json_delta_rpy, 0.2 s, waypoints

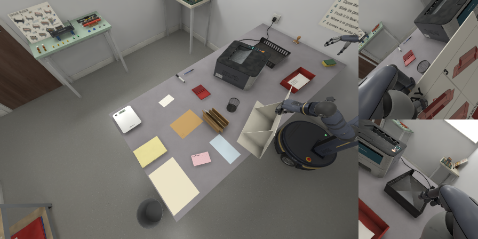R 469 -200 274, 24 14 -96, 96 14 26, 96, tips 15 -13 123, 21 105 125, 4 106 125, -13 106 122, -28 104 102. L 435 641 313, 5 -1 -100, -98 19 -6, 0, tips 20 -43 123, 20 -55 126, 3 -48 124, -12 -46 119, -28 -59 109. Base. Camera 475 1381 1084, 38 -30 -87, -67 -74 -4

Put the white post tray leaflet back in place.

{"right": {"position": {"x": -0.1, "y": -0.9, "z": -0.2}, "thumb": {"thumb_x": 0.1, "thumb_y": -0.1, "thumb_z": 0.0}, "index": {"index_x": 0.0, "index_y": 1.0, "index_z": -0.1}, "middle": {"middle_x": 0.1, "middle_y": -0.5, "middle_z": -0.3}, "ring": {"ring_x": 0.0, "ring_y": 0.2, "ring_z": -0.1}, "little": {"little_x": 0.0, "little_y": -0.5, "little_z": 0.1}}, "left": {"position": {"x": 3.7, "y": -37.6, "z": 0.8}, "rotation": {"roll": 0.0, "pitch": 0.0, "yaw": -2.7}, "thumb": {"thumb_x": -4.9, "thumb_y": -29.1, "thumb_z": -16.0}, "index": {"index_x": -0.8, "index_y": 21.8, "index_z": -10.4}, "middle": {"middle_x": 2.6, "middle_y": 9.1, "middle_z": -5.3}, "ring": {"ring_x": 0.1, "ring_y": -0.4, "ring_z": 0.0}, "little": {"little_x": 0.0, "little_y": -0.1, "little_z": 0.0}}}
